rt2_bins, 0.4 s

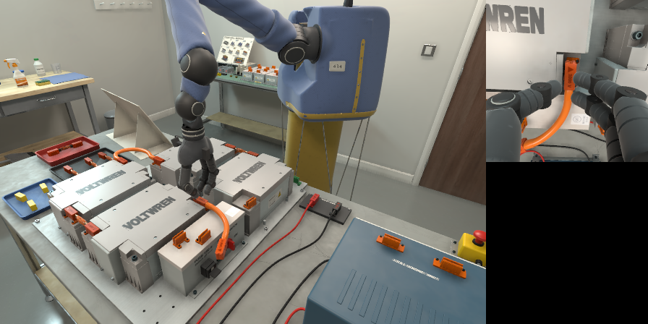R 645 -650 48, -1 1 -100, -73 68 1, 13, tips 0 -19 176, 15 18 178, -15 17 178. Base. Camera 1341 -595 538, -86 10 -50, 11 99 0

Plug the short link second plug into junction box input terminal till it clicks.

0 154 135 141 129 127 223 180 128 123 128 128 131 128 128 132 128 128 128 128
